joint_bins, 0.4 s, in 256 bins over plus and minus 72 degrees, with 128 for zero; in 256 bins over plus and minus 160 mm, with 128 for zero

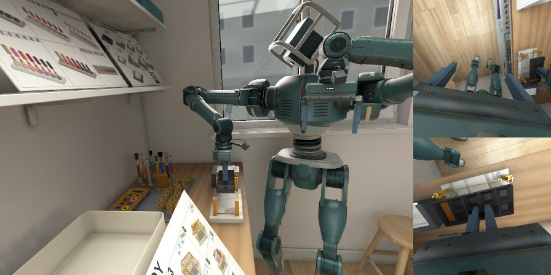R joints 104 58 -122 123 -95 70 128, 366 -240 147, -1 0 -100, 90 44 -1, 13. L joints 110 34 -85 105 -69 101 -106, 402 112 379, 0 0 -100, 0 -100 0, 110. Torso joints 435. Base. Camera 1068 155 517, -80 -54 -24, -55 84 -6

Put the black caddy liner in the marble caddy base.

123 128 127 126 123 123 129 0 128 128 128 128 128 128 128 255 128 128 128 128
